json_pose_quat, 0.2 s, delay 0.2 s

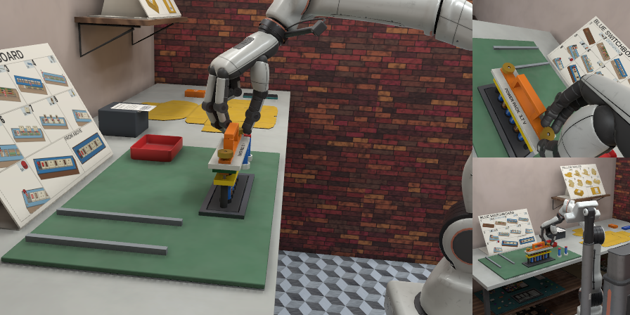R 541 -63 131, 0 0 -100, 86 50 0, 20, tips 22 46 177, 34 86 177, 9 87 178, -14 60 80, -31 59 72. Base. Camera 439 895 368, 10 -95 -30, -99 -12 4
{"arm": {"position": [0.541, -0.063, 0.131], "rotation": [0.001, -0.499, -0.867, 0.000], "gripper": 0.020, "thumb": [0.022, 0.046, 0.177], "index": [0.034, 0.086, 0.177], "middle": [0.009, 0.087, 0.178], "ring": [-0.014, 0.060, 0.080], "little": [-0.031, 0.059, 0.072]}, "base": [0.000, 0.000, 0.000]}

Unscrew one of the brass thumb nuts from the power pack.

{"arm": {"position": [0.541, -0.062, 0.132], "rotation": [0.004, -0.669, -0.743, 0.000], "gripper": 0.026, "thumb": [0.022, 0.043, 0.177], "index": [0.033, 0.089, 0.177], "middle": [0.009, 0.091, 0.179], "ring": [-0.014, 0.060, 0.079]}}
